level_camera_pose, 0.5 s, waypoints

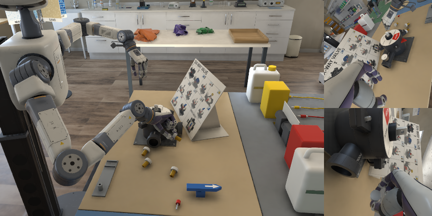R 34 639 942, 63 73 -27, 39 0 92, 13, tips 15 28 124, 15 66 125, 6 45 63, -10 41 56, -22 41 51. L -143 528 1377, 0 100 0, -72 0 70, 35, tips 15 -22 124, 23 -71 125, 7 -72 125, -10 -40 66, -21 -40 59. Base. Camera 1552, -1 47 88, 100 2 0
R509660486563573473539500592013t500500500i500500500m500500500r500500500l500500500 L464632594500600500428500570035t500500500i500500500m500500500r500500500l500500500 B500500500

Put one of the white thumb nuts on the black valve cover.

R508636502535593491526499596000t501515496i502485496r500502500 Li500499501
